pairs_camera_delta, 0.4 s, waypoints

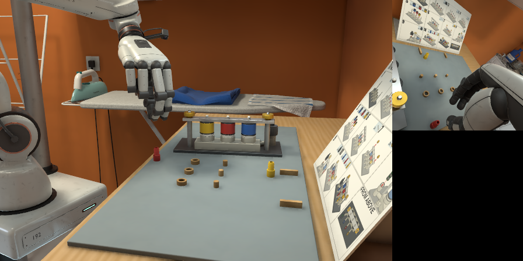R -101 -46 888, 3 99 15, 50 11 -86, 23, tips 21 45 177, 34 88 178, 9 89 178, -14 57 94, -30 55 84. Base. Camera 320, -1 -97 -26

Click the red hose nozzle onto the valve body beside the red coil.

position x=-11 y=+33 z=+3 rotation rx=-0.7 ry=+1.6 rz=+1.8 thumb thumb_x=+0 thumb_y=+0 thumb_z=+0 index index_x=+0 index_y=+0 index_z=+0 ring ring_x=+0 ring_y=+0 ring_z=+0 little little_x=+0 little_y=+1 little_z=-1 | base forward=+0 left=+0 turn_left=+0.0
